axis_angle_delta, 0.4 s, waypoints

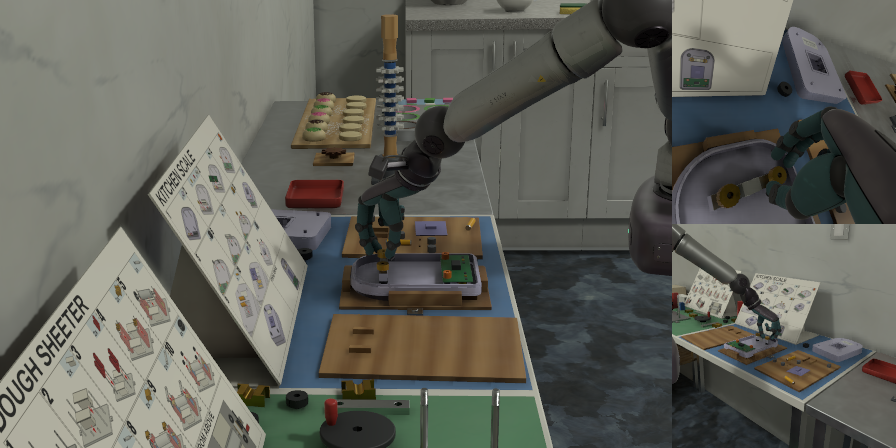R 532 146 58, 0 0 -100, 88 -48 0, 21, tips 15 29 124, 24 65 126, 6 65 126, -10 40 66, -21 39 60. Base. Camera 60 1636 641, 33 -89 -33, -94 -34 -2

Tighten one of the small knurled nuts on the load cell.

position: -0.3 -0.1 0.0; rotation: 0.00 0.01 -1.00 5.6; gripper: 1.1; thumb: 0.0 0.0 0.1; index: 0.0 -1.2 0.0; middle: 0.0 -0.9 0.0; ring: 0.0 0.0 0.0; little: 0.1 0.1 -0.1
base: 0.0 0.0 0.0
